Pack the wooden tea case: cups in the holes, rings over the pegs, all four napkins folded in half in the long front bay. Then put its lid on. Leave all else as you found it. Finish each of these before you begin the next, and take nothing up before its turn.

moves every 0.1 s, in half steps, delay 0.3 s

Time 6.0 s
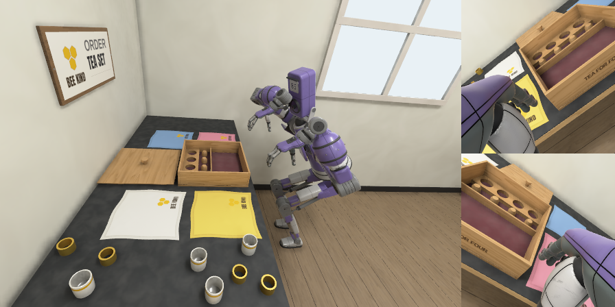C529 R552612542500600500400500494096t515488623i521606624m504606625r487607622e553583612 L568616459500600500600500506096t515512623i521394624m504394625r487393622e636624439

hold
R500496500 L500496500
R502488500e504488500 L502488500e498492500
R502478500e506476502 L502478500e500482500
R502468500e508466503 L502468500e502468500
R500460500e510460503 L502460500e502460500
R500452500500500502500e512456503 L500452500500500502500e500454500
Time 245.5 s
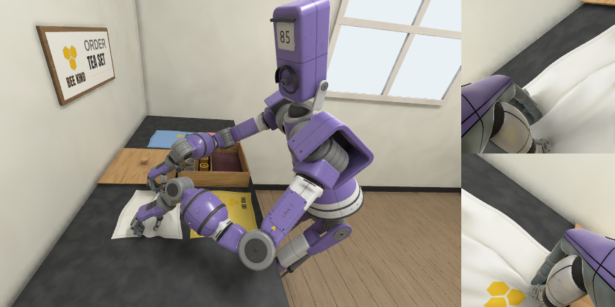C529 R437648431502600500400502492000t511546622i516557626m504559623r488554622e503610495 L444652386499600500600501509030t515465624i521420625m504420625r487419622e530618347

L502510500
hold
hold
L500510500500500496500
hold
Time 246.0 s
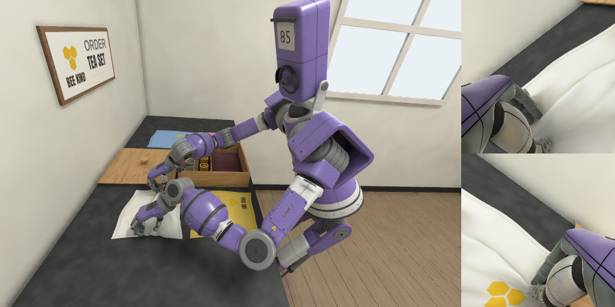C529 R437648431502600500400502492000t511546622i516557626m504559623r488554622e503610495 L444653386499600500600501509030t515465624i521420625m504420625r487419622e530619347

hold
L500508500500500498500
hold
hold
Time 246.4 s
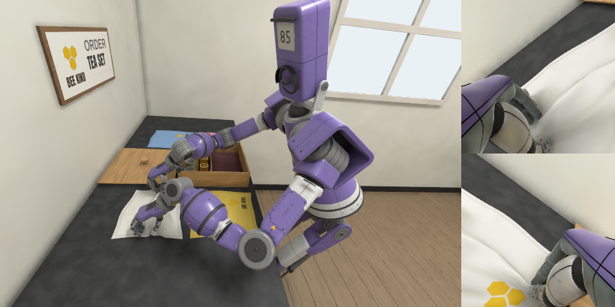C529 R437648431502600500400502492000t511546622i516557626m504559623r488554622e503610495 L444653386500600500600500509030t515465624i520420625m504420625r487419622e530618347

hold
Li501506501m499506502r500509500
Li502506501r498506502
Li502506501r499506502
Li501506501m499506502r500507501
Li500506501m500506502r501509499
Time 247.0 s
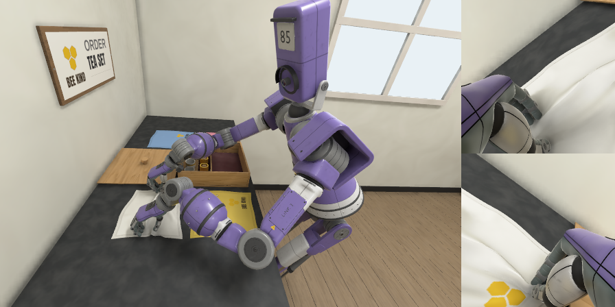C529 R437648431502600500400502492000t511546622i516557626m504559623r488554622e503610495 L443653386501600500600499509029t515465624i521421625m504421625r487421622e530618347

Lr501509499
L506514498i500506501m500507501r501509499
Li500506500m500508500r501509499
Li500507500m500508500
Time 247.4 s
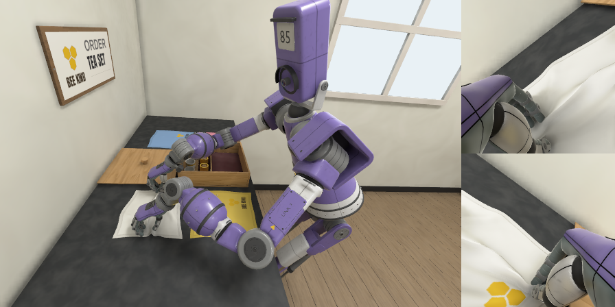C529 R437648431502600500400502492000t511546622i516557626m504559623r488554622e503610495 L443652386499600500600501508024t515465624i522427627m503424628r487433623e530618347

Li499509499m500509499r500503499
Li499508499m500509499
Li499510498m500509499
Li499510498m500509499
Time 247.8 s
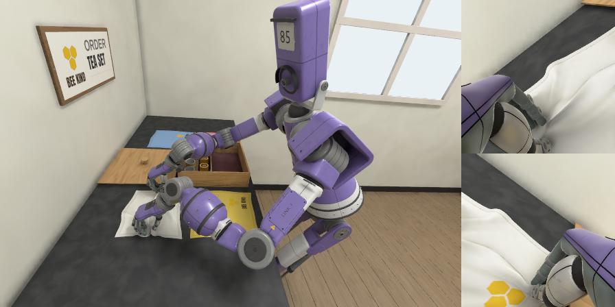C529 R437648431502600500400502492000t511546622i516557626m504559623r488554622e503610495 L443652386499600500600501508021t515465624i522432628m503425629r488442622e530618347

Lm500509499
Lm500509499
Li500503499m500510499
hold
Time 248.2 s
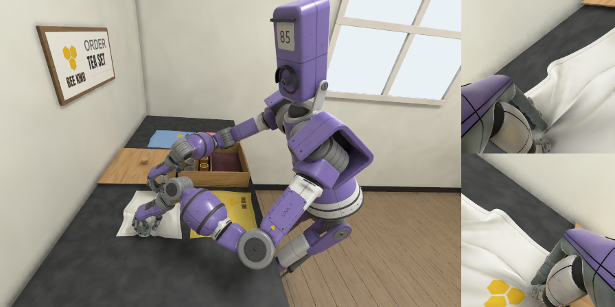C529 R437648431502600500400502492000t511546622i516557626m504559623r488554622e503610495 L443652386499600500600501508016t515465624i521441627m503427629r487443621e530618347

Lt500498500i500499499m501509496
Lt501494498i500506498m501512495r500505500
Lt501487496i500510497m501512495
Lt502481493i499513496m501511497
Lt502479491i499515494m500506498
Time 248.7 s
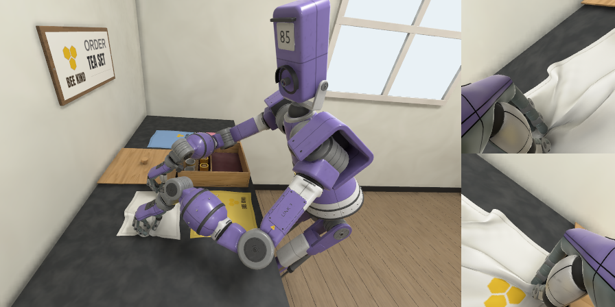C529 R437648431502600500400502492000t511546622i516557626m504559623r488554622e503610495 L443652386499600500600501508012t515465624i521444625m503431627r487443621e530618347

Lt502482492
Lt502488496i499512496m500501500r500501500
Lt502491497i498510496m500501500
Lt502493498i498509497m500500501
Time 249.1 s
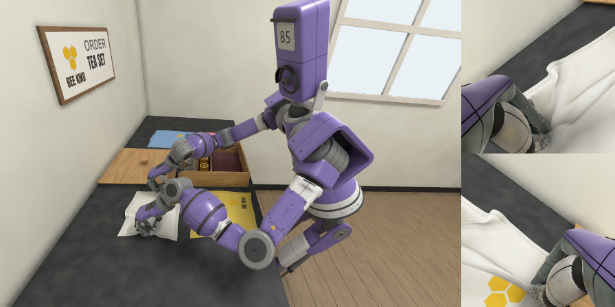C529 R437648431502600500400502492000t511546622i516557626m504559623r488554622e503610495 L443653386500600500600500509000t514458622i522446626m504443623r487447621e530618347

Lt502495499r500501500
Lt502498500i499507498m500499501
Lt502500500i499506498r500501500
Lr500502500
Lt502498500
Lt502489496i499511496m500503499
Lt503479491i499517493m500506497
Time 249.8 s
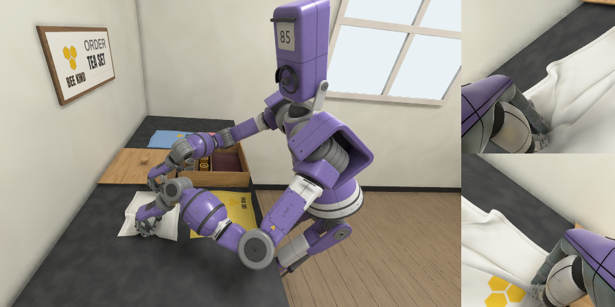C529 R437648431502600500400502492000t511546622i516557626m504559623r488554622e503610495 L443653386500600500600500509000t514459623i521446626m504442625r487449622e530618347

Lt504475488i499520492m501507497
Lt504475488
hold
Lt505474488i499520491m500505498
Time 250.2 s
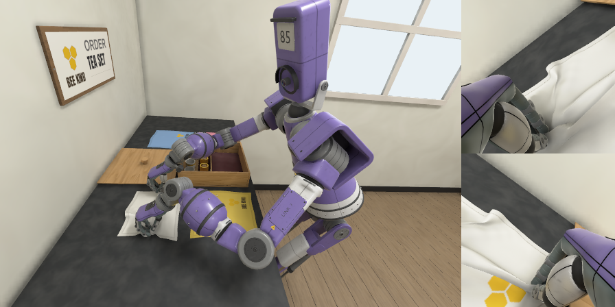C529 R437648431502600500400502492000t511546622i516557626m504559623r488554622e503610495 L443653386500600500600500509000t514459623i522447626m504444624r487450622e530618347

Li500521491r500501500
hold
Lm500506498
Lm500506497r500501500
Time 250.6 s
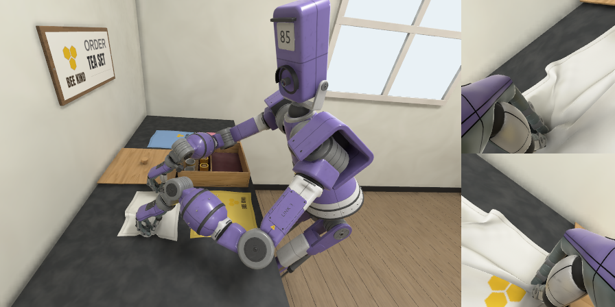C529 R437648431502600500400502492000t511546622i516557626m504559623r488554622e503610495 L443653386500600500600500509000t514458623i522447626m504444624r487450622e530618347

Lt505474487
Lm500506497
L502508500
L502504498
L500498498
L498492496i498521490
L498488496
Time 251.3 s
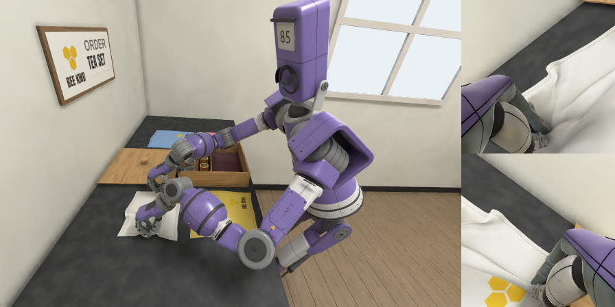C529 R437648431502600500400502492000t511546622i516557626m504559623r488554622e503610495 L443653386501600500600499509000t513458623i521447626m504445624r487452622e530618347

L498486496t506475488
L496488496
L496488498
L498492498
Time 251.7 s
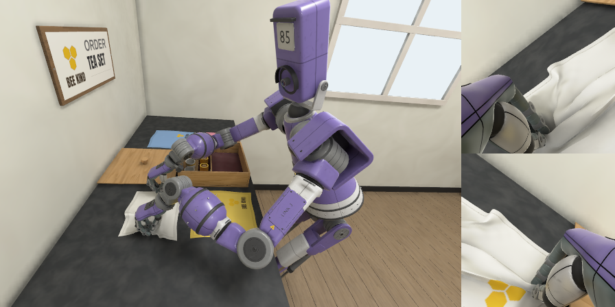C529 R437648431502600500400502492000t511546622i516557626m504559623r488554622e503610495 L443651385501600500600499509000t512457622i521448626m503445624r487452622e529618347

L500496500
L500498500
hold
hold
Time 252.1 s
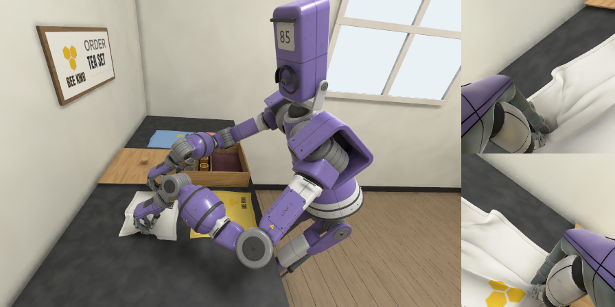C529 R437648431502600500400502492000t511546622i516557626m504559623r488554622e503610495 L442649385501600500600499509000t512457622i521448626m503445624r487452622e528617347

hold
R502492502 L498492498500500502500
R504484502 L498482498
R506474504500500502500 L496472496
R506466504500500502500 L496464496
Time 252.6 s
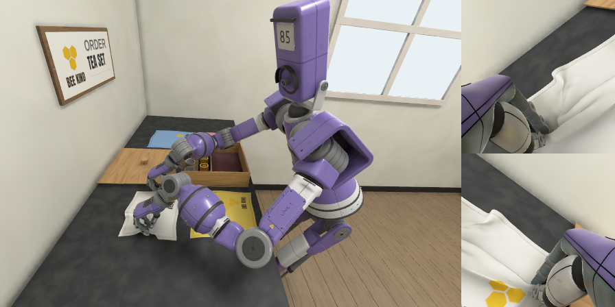C529 R437648431502600500400502492000t511546622i516557626m504559623r488554622e503610495 L442648385501600500600499509000t512457622i521448626m503445624r487452622e528617347

R506458504500500502500 L496456498500500502500
R508456505 L500452498
R508456503500498500500 L502452498
R508452503 L506450498
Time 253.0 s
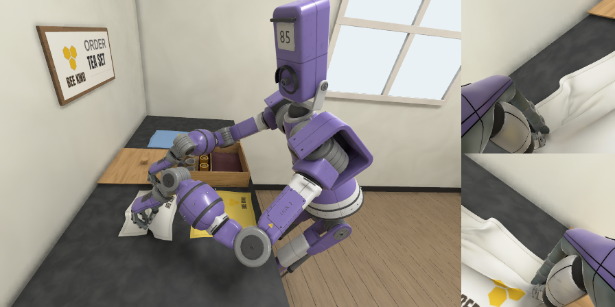C529 R438641431500600500400500492000t511546622i516557626m504559623r488554622e503609496 L441641385500600500600500509000t512457622i522447626m503445624r487452622e526615346

R508454503 L510452497
R508454503 L512450497500498500500
R506456502 L514456497
R506460502502498500500e488478503 L514460497
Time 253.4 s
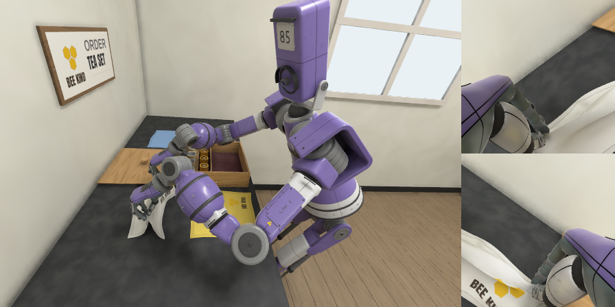C529 R440631432500600500400500491000t511546622i517557626m504559623r488553622e501606497 L442631385499600500600501509000t512457622i522447626m503445624r487452622e524612346

R504464502 L514466499500498498500
R504472504 L514472499
R502480502 L510480497
R500486502 L506486498
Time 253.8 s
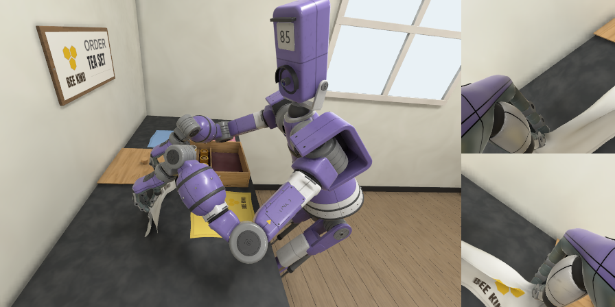C529 R442621432500600500401500490000t512546622i517557626m504559623r488553622e499603497 L445621384499600500600501510000t512457622i522447626m503445624r487452622e522609345

R500494502 L504494498
R500498502500498500500
hold
hold
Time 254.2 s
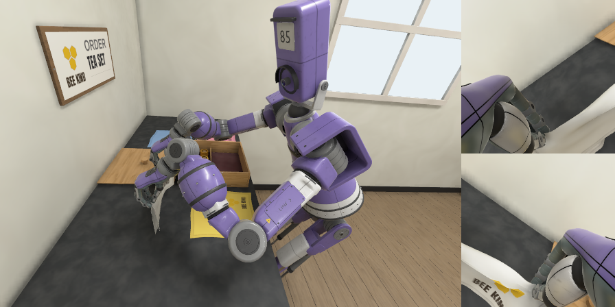C529 R442618432500600500401500490000t512546622i517557626m504559623r488553622e497600496 L447617385500600500599500510000t512457622i522447626m503445624r487452622e521608344

hold
hold
hold
hold
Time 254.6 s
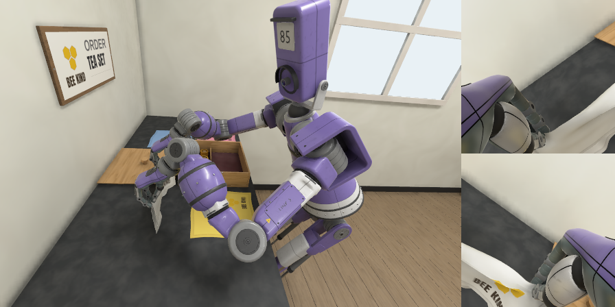C529 R442617432500600500401500489000t512546622i517557626m504559623r488553622e497600497 L447617385500600500599500510000t512457622i522447626m503445624r487452622e521608344

hold
hold
hold
hold
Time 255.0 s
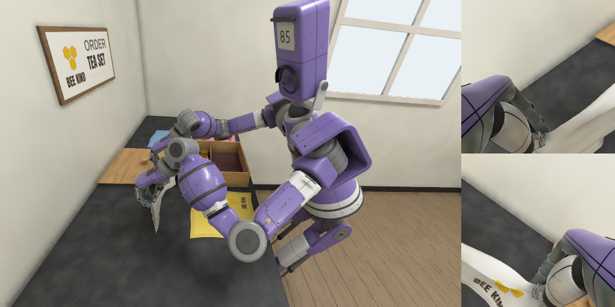C529 R442617432500600500401500489000t512546622i517557626m504559623r488553622e497600497 L447617385500600500599500510000t512457622i522447626m503445624r487452622e521608344

hold
hold
hold
hold
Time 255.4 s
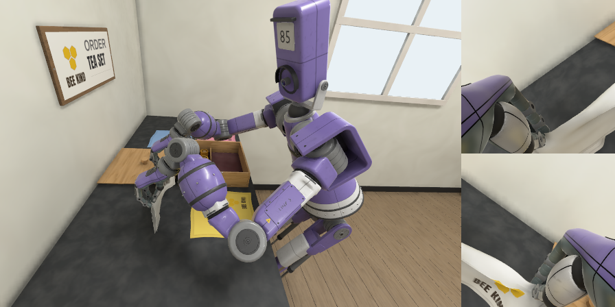C529 R442617432500600500401500489000t512546622i517557626m504559623r488553622e497600497 L447617385500600500599500510000t512457622i522447626m503445624r487452622e521608344

hold
hold
hold
hold
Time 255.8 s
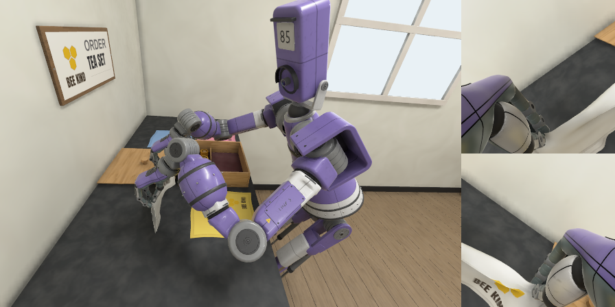C529 R442617432500600500401500489000t512546622i517557626m504559623r488553622e497600497 L447617385500600500599500510000t512457622i522447626m503445624r487452622e521608344

hold
hold
R502488504500502500500 L502488500
R506474504 L506474502e490484495
R508460503 L508460503498500500500
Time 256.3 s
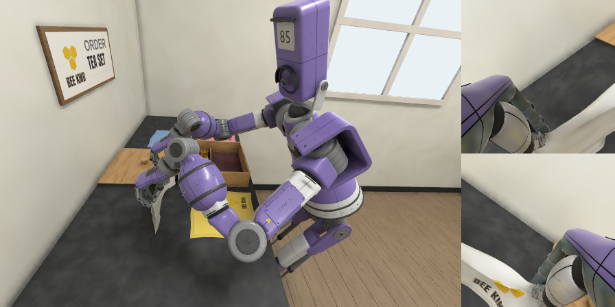C529 R442617432500600500401500489000t512546622i517557626m504559623r488553622e497600497 L447617385500600500599500510000t512457622i522447626m503445624r487452622e521608344

R512448505 L512450507
R521442509500502498500 L517442517e476470505
R529442514e487462515 L522442527e474456498
R536460532500502500500e495458544 L529460544e476456496
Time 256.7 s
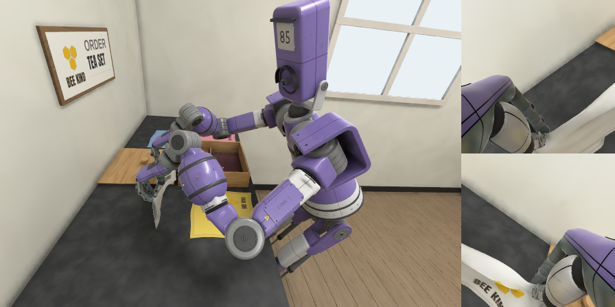C529 R444611432500600500401500490000t512546622i517557626m504559623r488553622e496598496 L449611385500600500599500510000t512457622i522447626m503445624r487452622e519605344

R541478550e508462570 L534478558500502500500e476462501
R538492562e519466581 L532490568e477464509
R530494568e527462584 L528494570e473462518
R524496569500502498500e533466580 L524496569e471462522
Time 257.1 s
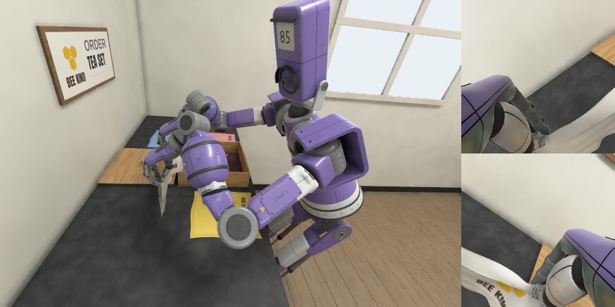C529 R451600438500600500400500491000t511546622i517557626m504559623r488553622e494591501 L454601393499600499599501510000t512457622i522448626m503445624r487452622e513597344

R522498571e539480572 L524496569e472460526
R520498571e544492565 L522498571e472458532
R521498573e550492565 L521498573500502498500e470456536
R519500573 L518498571e472456540
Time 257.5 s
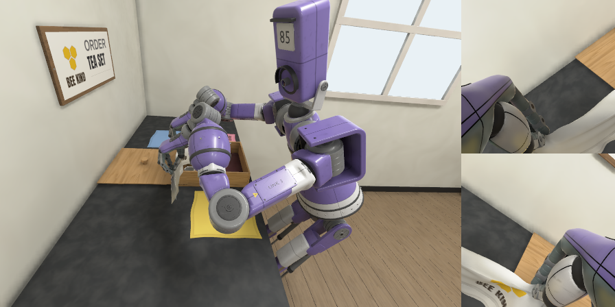C529 R457599453500600500400500492000t511546622i517557626m504559623r488553622e500583519 L460599408499600499600501510000t512456622i522448626m503445624r487452622e508588347

R518500571 L518498569e475454542
R516498565 L518498565e478452539
R514500561 L518498561502502500500e482452539
R511498553 L513498553e486456537
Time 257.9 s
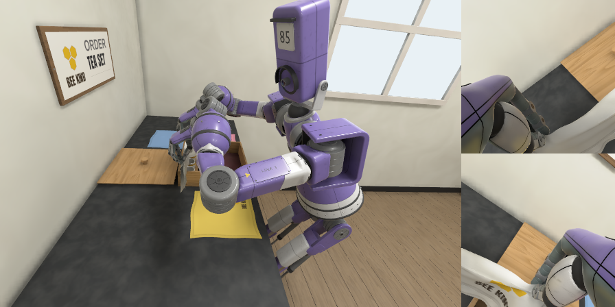C529 R461599469500600500400500492000t511546622i517557626m504559623r488553622e511581533 L465599424500600499600500509000t512456622i522448626m503445624r487452622e501579355

R511500545 L511500545e490462533
R508500534 L508500532e494472526
R505500522 L505500522e497482514
R503500510 L503500510e499492508
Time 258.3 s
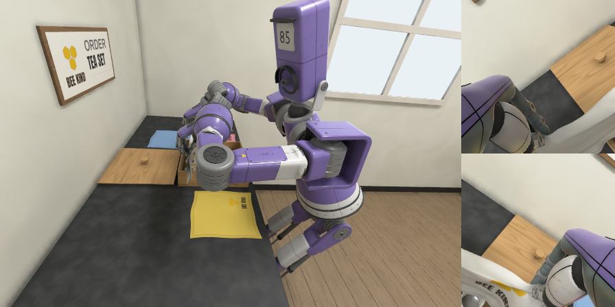C529 R464599483500600500400500492000t511546622i517557626m504559623r488553622e525577546 L468599438500600499600500508000t512456622i521448626m503445624r487452622e496566366

R500500504
L500500500
hold
hold
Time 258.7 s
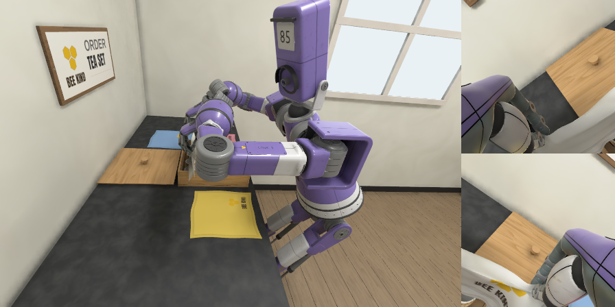C529 R465599486500600500400500492000t511546622i517557626m504559623r488553622e528576548 L469599441500600500600500508000t512456622i521448626m503445624r487452622e496564368

hold
B498499500
B492496500
B482492501
B472487502
B463483502
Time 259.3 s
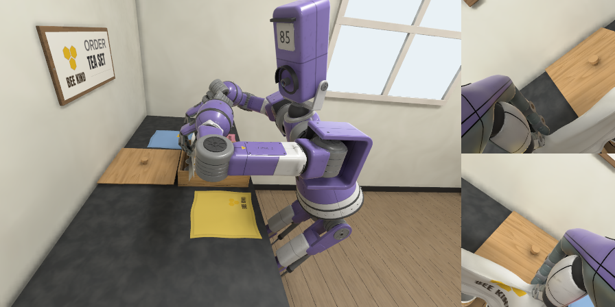C529 R465599486500600500400500492000t511546622i517557626m504559623r488553622e529576548 L469599441500600500600500508000t512456622i521448626m503445624r487452622e496564368

B454479502
B449476502
B444474503
B441473503
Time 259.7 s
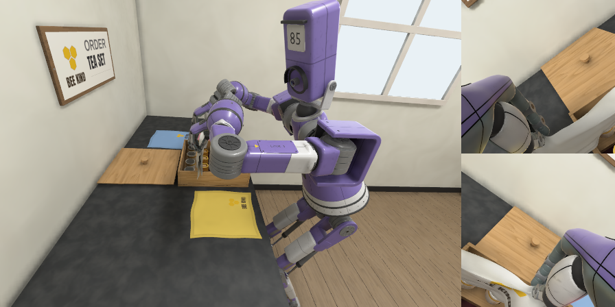C529 R476599491501600500400501492000t511546622i517557626m504559623r488553622e539576554 L480599446500600500600500509000t512456622i521448626m503445624r487452622e507564374

B440473503
B441473503
B444474503
B447475502
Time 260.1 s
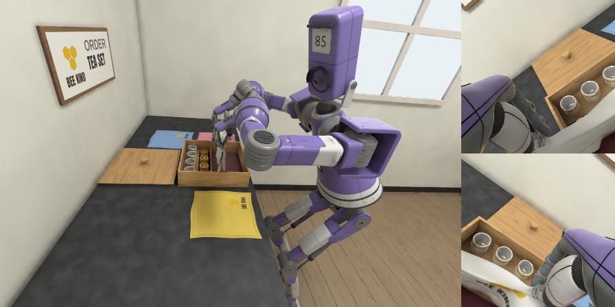C529 R498599504500600500400500491000t511546622i517557626m504559623r488553622e561576567 L503599459500600500600500509000t512456622i521448626m503445624r487452622e531564387

B454478502
B460481502
L496502498 B468485502
B478490501
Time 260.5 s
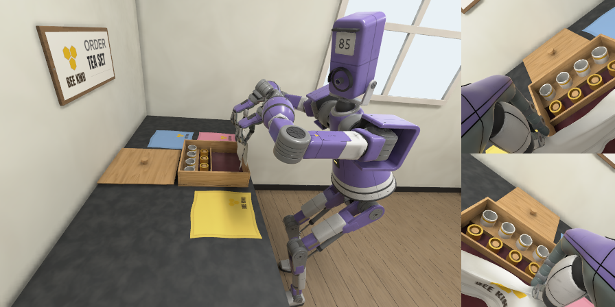C529 R522599517500600500400500490000t511546622i517557626m504559623r488553622e584576580 L527599472500600500599500510000t512456622i521448626m503445624r487452622e555564400

B488495501
hold
hold
hold
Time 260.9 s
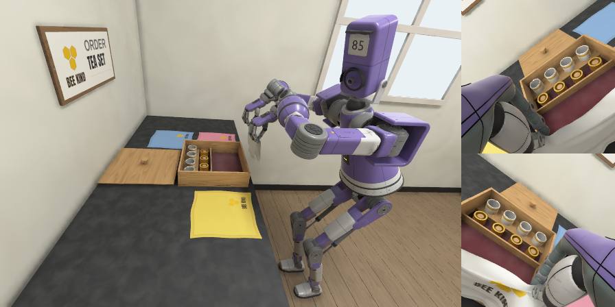C529 R536599525500600500401500490000t511546622i517557626m504559623r488553622e597576588 L541599480500600500599500511000t512456622i521448626m503445624r487452622e569564408

hold
hold
hold
hold
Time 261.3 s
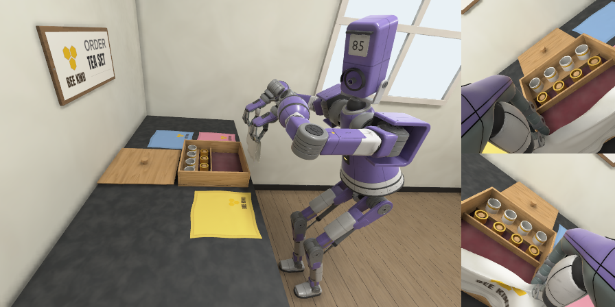C529 R535599524500600500401500490000t511546622i517557626m504559623r488553622e597576588 L540599480500600500599500511000t512456622i521448626m503445624r487452622e570564408

hold
hold
hold
hold
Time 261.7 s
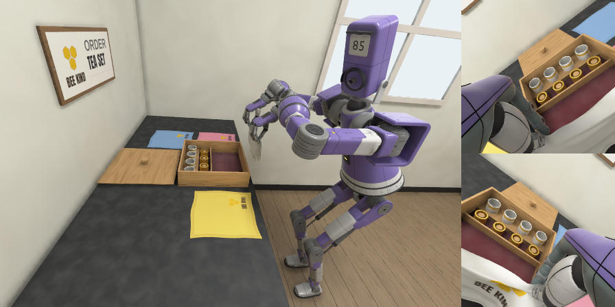C529 R536599525500600500401500490000t511546622i517557626m504559623r488553622e598576588 L541599480500600500599500511000t512456622i521448626m503445624r487452622e570564408

hold
hold
hold
hold
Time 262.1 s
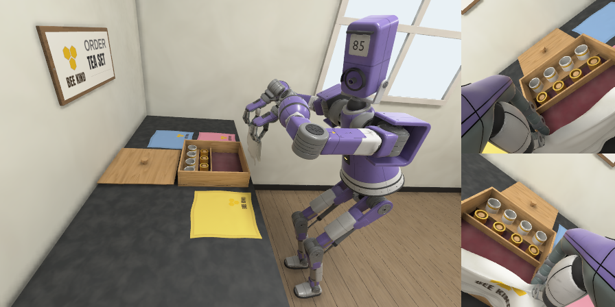C529 R536599525500600500401500490000t511546622i517557626m504559623r488553622e598576588 L541599480500600500599500511000t512456622i521448626m503445624r487452622e570564408

hold
hold
hold
hold
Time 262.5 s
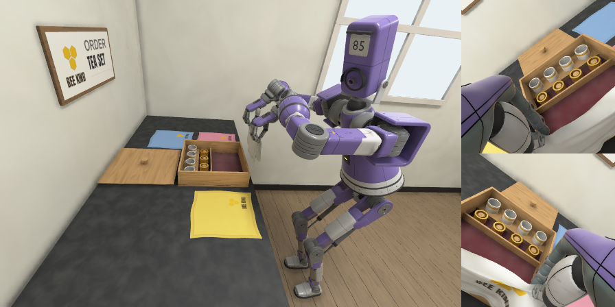C529 R536599525500600500401500490000t511546622i517557626m504559623r488553622e598576588 L541599480500600500599500511000t512456622i521448626m503445624r487452622e570564408

hold
hold
hold
hold
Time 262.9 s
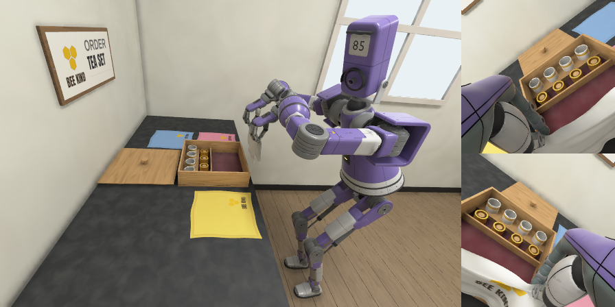C529 R536599525500600500401500490000t511546622i517557626m504559623r488553622e598576588 L541599480500600500599500511000t512456622i521448626m503445624r487452622e570564408

hold
hold
hold
hold
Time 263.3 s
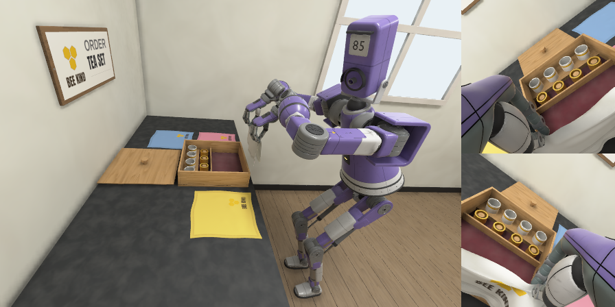C529 R536599525500600500401500490000t511546622i517557626m504559623r488553622e598576588 L541599480500600500599500511000t512456622i521448626m503445624r487452622e570564408

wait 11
R500508500 L500508500
R500518500 L500518500e502494494
R498528500 L498528498e501490492
R496536498 L496536496e501502492
R496544498 L496544496e502518494
R492544499 L492544499e502524496
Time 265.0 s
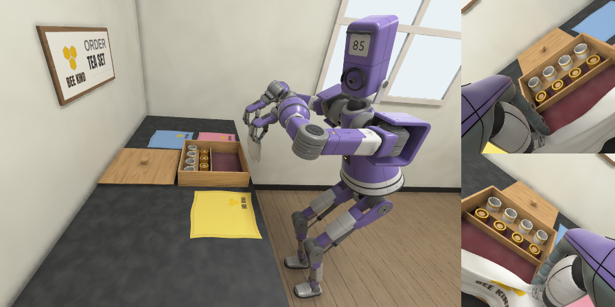C529 R536601525500600500401500490000t511546622i517557626m504559623r488553622e599577589 L541601480500600500599500511000t512456622i521448626m503445624r487452622e570563407

R488546499 L488546499e502526496
R482544497 L482544497e502524496
R474538498 L474538496e502518496
R464532496 L466532496
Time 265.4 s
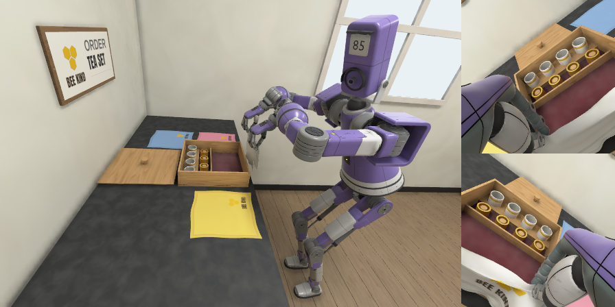C529 R535610525500600500401500490000t511546622i517557626m504559623r488553622e600579589 L540609479500600500599500511000t512456622i521448626m503445624r487452622e570566407

R460528497 L460528497
R458526497 L458526495
R458524497 L460524495e502522502
R460524495 L460524497
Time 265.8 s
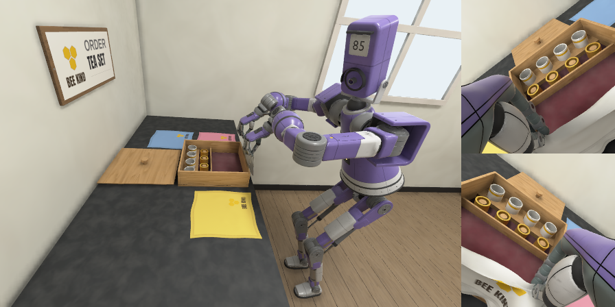C529 R528619524501600500401501489000t511546622i517557626m504559623r488553622e596584586 L533619479500600500599500511000t512456622i521448626m503445624r487452622e571572406

R460524497 L458524497
R460524497 L458524495
R458524497 L458524495
R458524497 L460524497
